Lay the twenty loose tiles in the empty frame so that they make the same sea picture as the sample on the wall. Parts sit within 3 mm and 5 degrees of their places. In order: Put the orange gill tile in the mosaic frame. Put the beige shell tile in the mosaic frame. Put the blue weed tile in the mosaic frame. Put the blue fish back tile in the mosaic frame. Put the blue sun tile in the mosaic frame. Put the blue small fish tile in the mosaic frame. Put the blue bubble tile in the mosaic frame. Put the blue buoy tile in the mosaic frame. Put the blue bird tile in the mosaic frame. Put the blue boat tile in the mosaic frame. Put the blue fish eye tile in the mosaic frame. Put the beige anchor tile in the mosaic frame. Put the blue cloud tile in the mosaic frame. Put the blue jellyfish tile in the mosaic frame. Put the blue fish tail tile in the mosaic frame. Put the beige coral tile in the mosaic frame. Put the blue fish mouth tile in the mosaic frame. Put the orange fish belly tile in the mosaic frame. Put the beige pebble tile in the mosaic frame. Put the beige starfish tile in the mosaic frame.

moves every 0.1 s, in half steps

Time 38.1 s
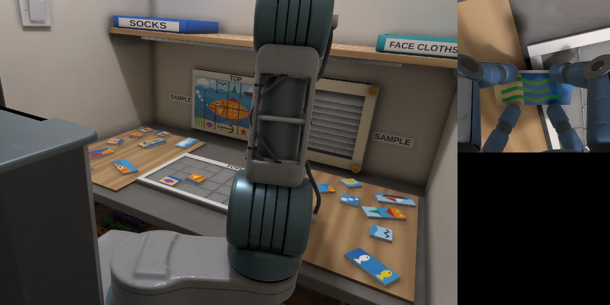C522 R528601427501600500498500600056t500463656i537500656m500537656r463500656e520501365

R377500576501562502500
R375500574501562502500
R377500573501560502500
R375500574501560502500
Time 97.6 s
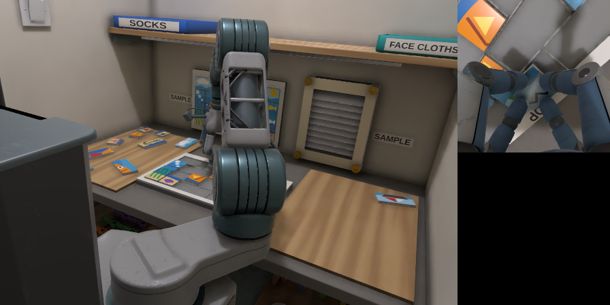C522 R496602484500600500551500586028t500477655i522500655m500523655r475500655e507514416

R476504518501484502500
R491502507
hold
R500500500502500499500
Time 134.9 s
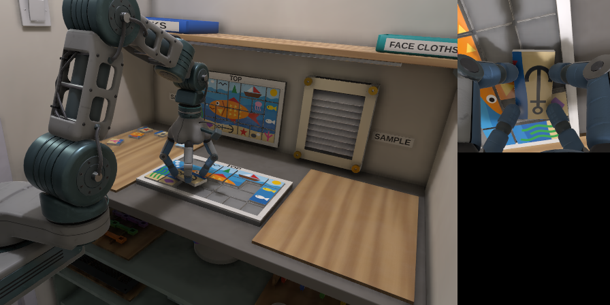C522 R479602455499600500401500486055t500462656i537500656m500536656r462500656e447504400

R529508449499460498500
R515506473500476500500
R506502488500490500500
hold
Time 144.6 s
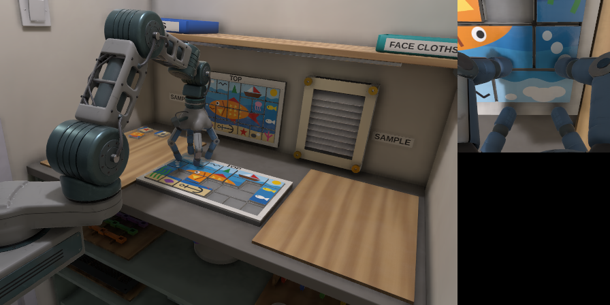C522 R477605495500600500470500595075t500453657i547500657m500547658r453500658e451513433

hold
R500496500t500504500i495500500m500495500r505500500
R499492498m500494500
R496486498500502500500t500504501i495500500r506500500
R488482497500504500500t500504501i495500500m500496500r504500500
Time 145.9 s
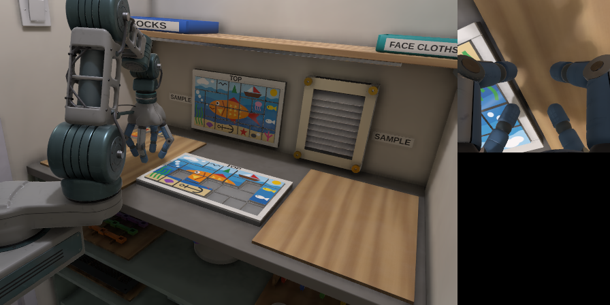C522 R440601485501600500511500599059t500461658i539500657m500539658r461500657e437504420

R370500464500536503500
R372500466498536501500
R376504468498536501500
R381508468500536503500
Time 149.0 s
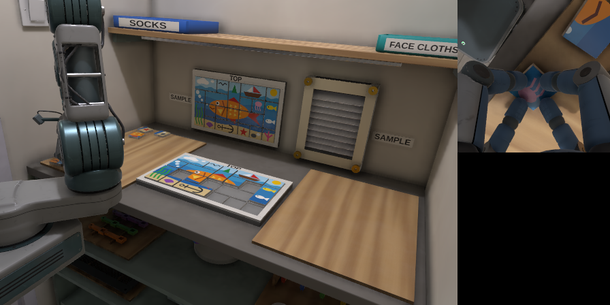C522 R397607472500600500555500584028t500476655i523500655m500523655r476500655e426502420

R502482499t500510496m500483492r518500491
R507470499500496500500
R523468497498488501500
R546476494498476501500
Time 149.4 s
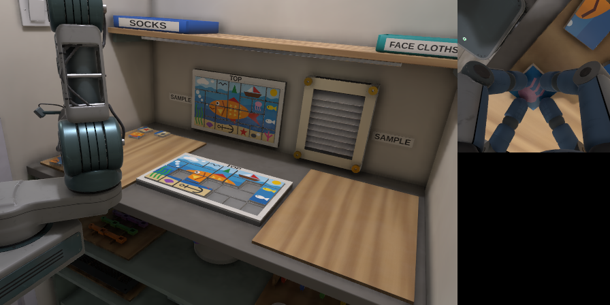C522 R400602472500600500550500587028t500476655i523500655m500523655r476500655e428501417

R574486491500466500500
R600494485500458500500
R620498485500454500500
R630500485499454498500
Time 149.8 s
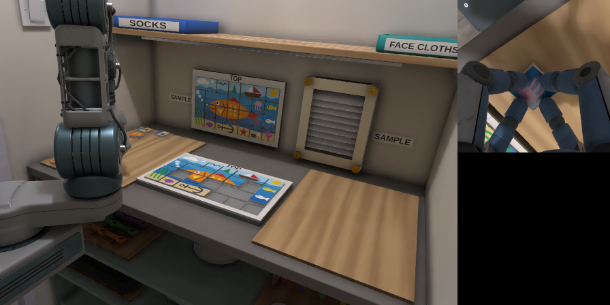C522 R421600469499600500521500598028t500476655i523500655m500523655r476500655e434500408

R632500483500454497500
R632500483502452499500
R633500482500452500500
R635500484499452498500
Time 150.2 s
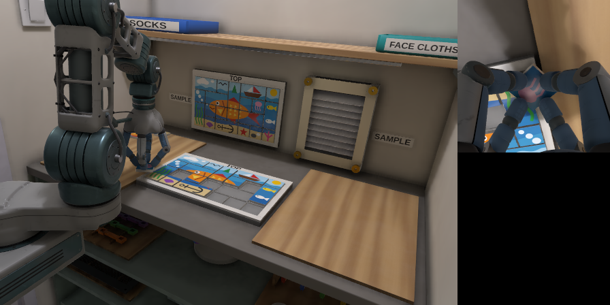C522 R449600466499600500488500599028t500476655i523500655m500523655r476500655e438501403

R633500485500452497500
R633500485500452497500
R633500482500452497500e543518510
R633500485500452497500e550522512
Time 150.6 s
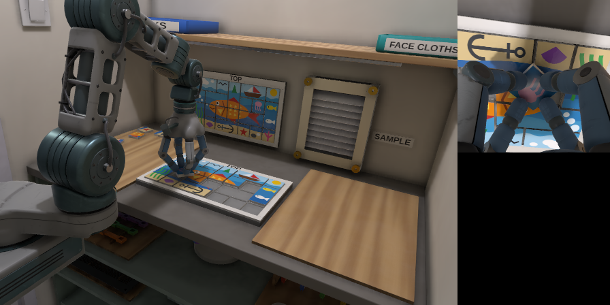C522 R477601462499600500455500589028t500476655i523500655m500523655r476500655e446503405

R633500485502454499500
R633500485500454500500
R631502486500452497500
R627506487500452497500
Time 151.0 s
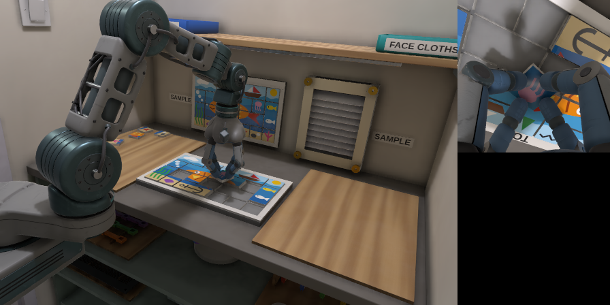C522 R505601459499600500428499569028t500476655i523500655m500523655r476500655e458508409

R611508489500456497500
R588510492500460497500
R559508497500468497500
R531506501500482497500
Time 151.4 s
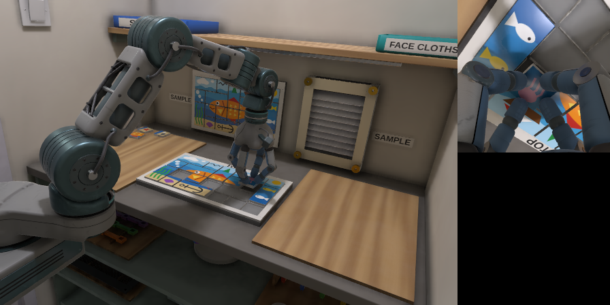C522 R521603457499600500412500548028t500476655i523500655m500523655r476500655e469515412

R512504503502492499500
hold
hold
R498498501499500498500
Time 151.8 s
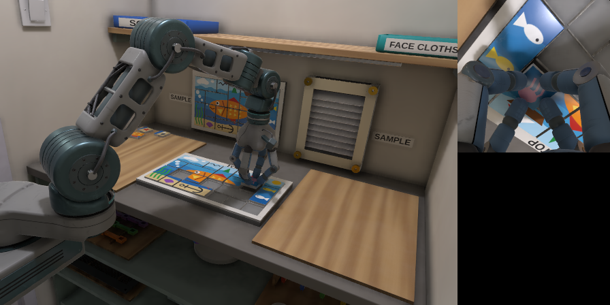C522 R522603457500600500412500547028t500476655i523500655m500523655r476500655e470516412

hold
hold
R498506501
R497512500
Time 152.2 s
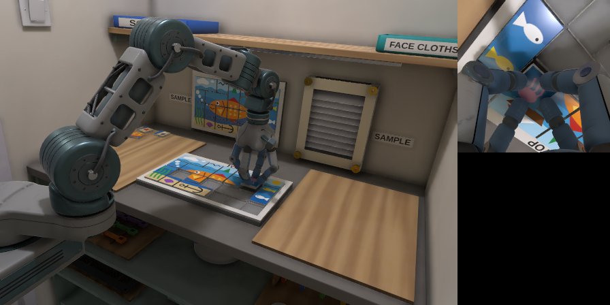C522 R522604457500600500411500547028t500476655i523500655m500523655r476500655e469515413

R497512500
R500510500t500509496r517500492
R500508500t500504498i491500496m500490495r510500495
R500506500t500494501i504500500m500503500r497500500
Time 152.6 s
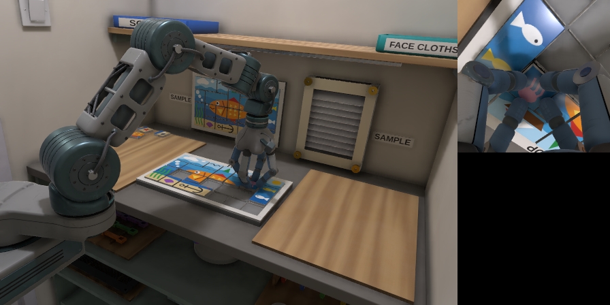C522 R522606457500600500412500547028t500476655i523500655m500523655r476500655e470516413

R500500500t500488502i513500502m500513502r488500502
R500496500t500486503i515500503m500515503r486500503
Rt500491502i512500503
Rm500506502r495500501
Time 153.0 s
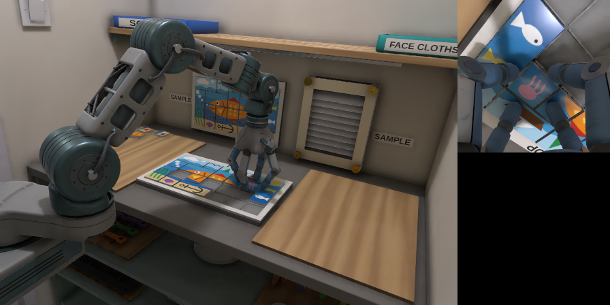C522 R522605457500600500412500547054t500463658i536500657m500536657r464500658e470516413

Ri502500500m500502500
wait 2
R500496500t500488500i511500500m500511500r488500500
R498492501t500486500i514500500m500514500r485500500
R494486502500504500500
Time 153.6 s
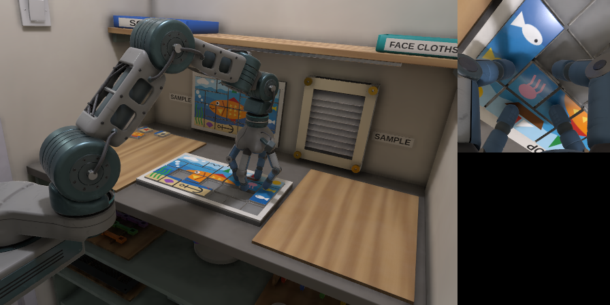C522 R522605457500600500412500547071t500454658i544500657m500544657r456500658e469516413

R488482504500512500500i507500500m500507500
R467484513500528500500t500498500
R442490520500544500500
R412494533500560500500
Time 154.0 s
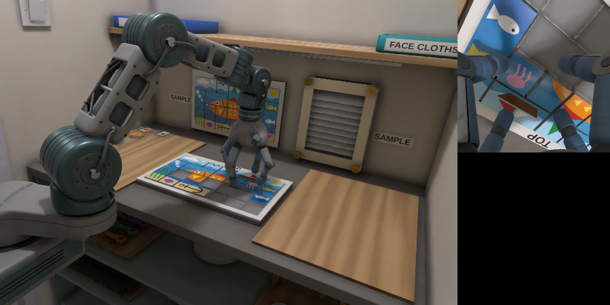C522 R515602459500600500422500563083t500449658i551500657m500551657r449500658e465512413

R390496541500570500500e447474501
R375498547501572502500e444476500
R369500547501574502500e445478505
R367500548500574503500e447480511
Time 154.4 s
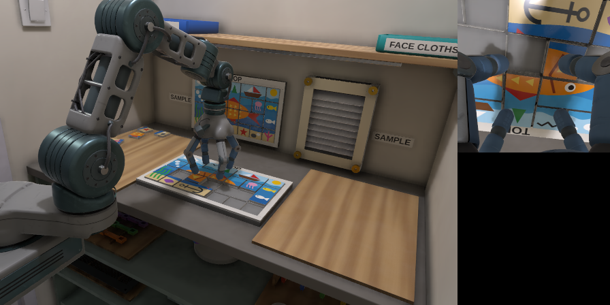C522 R490601468501600500463500593083t500449658i551500657m500551657r449500658e453507413

R366500549500574503500e453484514
R369500549501574502500
R367500548501574502500
R367500551500572503500
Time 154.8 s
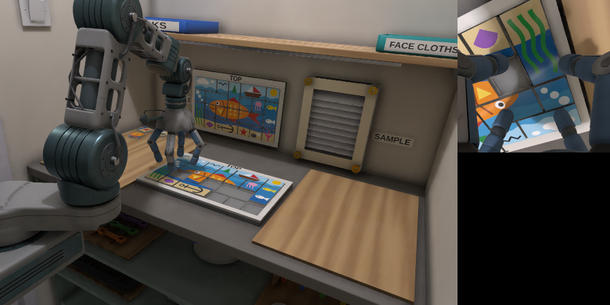C522 R462601478501600500516499599083t500449658i551500657m500551657r449500658e443504416

R367500551500574503500
R369500549498574501500
R367500548500574500500
R367500548501574502500
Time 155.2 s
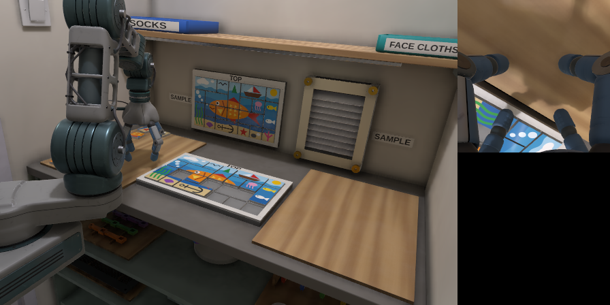C522 R435601489501600499563500577083t500449658i551500657m500551657r449500658e434503425

R370500548501574502500
R375504547501574502500
R379508544501572502500e453514554
R400512535501566502500
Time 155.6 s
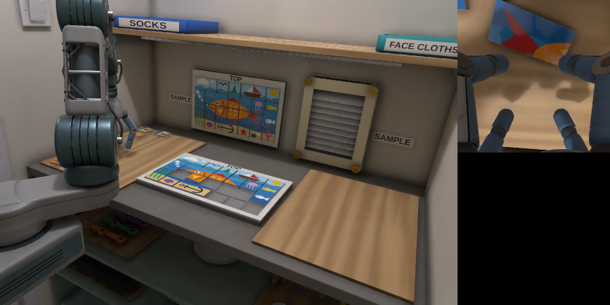C522 R408602498501600500594500535083t500449658i551500657m500551657r449500658e424505436

R427512527501556502500
R455510517501538502500
R479506509501520502500
R494502502
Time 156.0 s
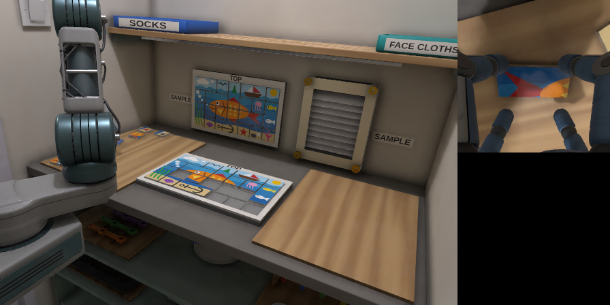C522 R397604502500600500600500506083t500449658i551500657m500551657r449500658e419506442

R500500500500502500500
hold
hold
R500508500
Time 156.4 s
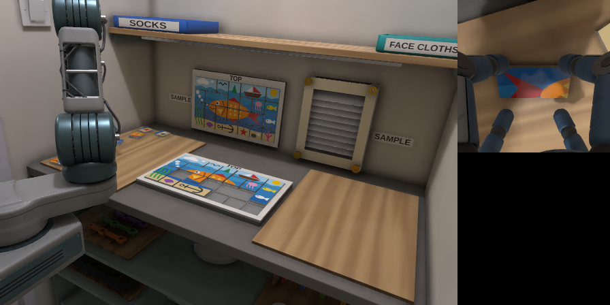C522 R397604502500600500600500505083t500449658i551500657m500551657r449500658e418506442

R500516500
R500520500
R500518500t500505500i495500500m500495500r505500500
R500514500
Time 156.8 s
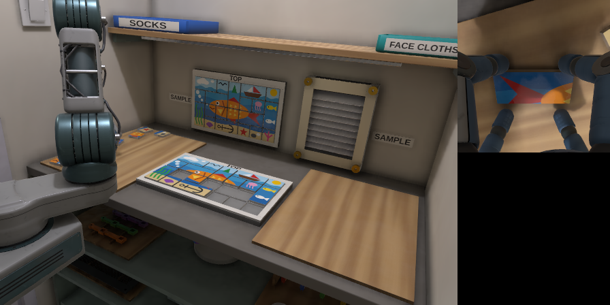C522 R397608502500600500600500505082t500449658i551500657m500550657r449500658e418507443

R500510500t500505500m500495500r505500500
Rt500505500i495500500m500495500r505500500
Rt500506500i495500500m500495500r505500500
Ri495500500m500495500r505500500
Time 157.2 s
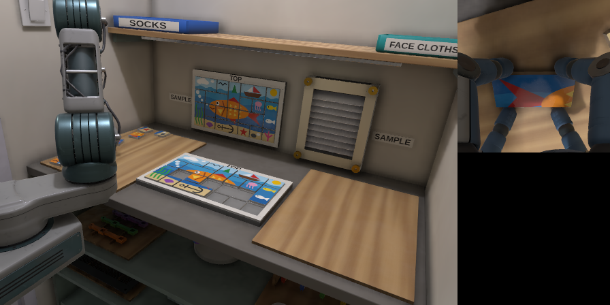C522 R396609502500600500600500505070t500456658i545500657m500545658r455500658e418507444

Rt500503499i496500499m500496499r505500499
Rt500509497i487500496m500486496r514500496
Rt500515495i478500493m500477492r523500492
R500498500t500516495i475500492m500475492r526500491
R500498500t500513496i480500494m500479493r522500493
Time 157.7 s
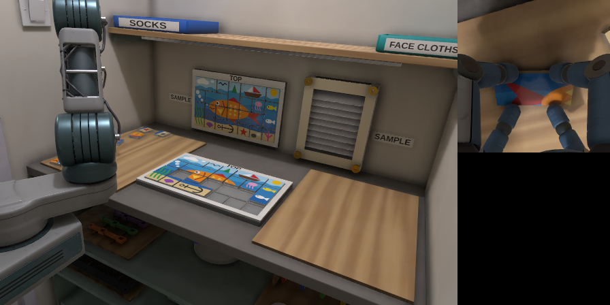C522 R397608502500600500600500505056t500463656i538500656m500537656r462500656e418507443

R500502500t500511497i482500495m500482495r518500495
R500500500t500512497i481500494m500481494r519500494
R500496500i480500493m500480493r521500493
R500494500t500513496m500479493
R500488500
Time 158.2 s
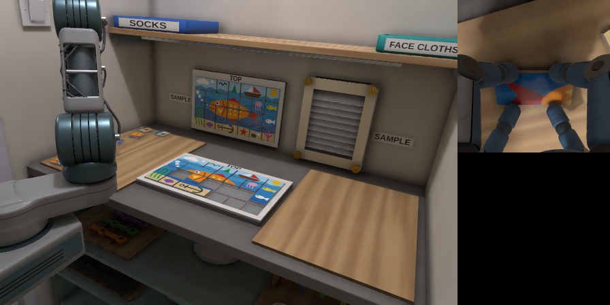C522 R396608502500600500600500505055t500463656i537500656m500537656r462500656e418507443

R502480499500498500500
R506470498500496500500
R521466491500488500500
R542474480500474500500
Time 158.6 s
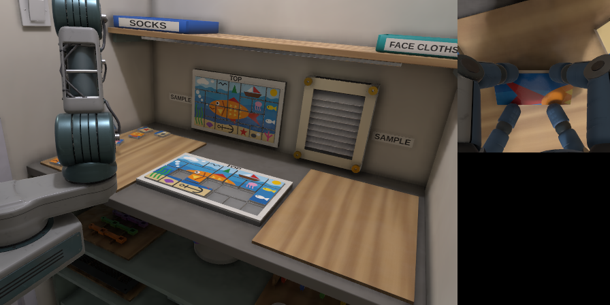C522 R398602501500600500600500509055t500463656i537500656m500537656r462500656e420506440

R567486468500462500500
R591496457500454500500
R609498448500450500500
R618498443500450500500
